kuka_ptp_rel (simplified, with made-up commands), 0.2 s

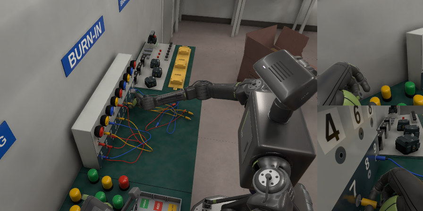R joints 54 35 -63 61 6 -67 145, 683 -402 35, 69 0 -72, 0 -100 0, 1, tips 17 34 106, 19 55 108, 6 45 62, -10 42 56, -22 42 51. L joints 60 72 -56 98 95 -36 17, 563 302 238, 23 -51 -83, -95 8 -31, 10, tips 18 -30 106, 18 -65 108, 6 -44 74, -10 -40 67, -21 -39 59. Torso joints 403. Base. Camera 294 647 1030, 15 -73 -67, -98 -20 1

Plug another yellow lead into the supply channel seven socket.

R: GRIP(0.0)
L: GRIP(9.8)
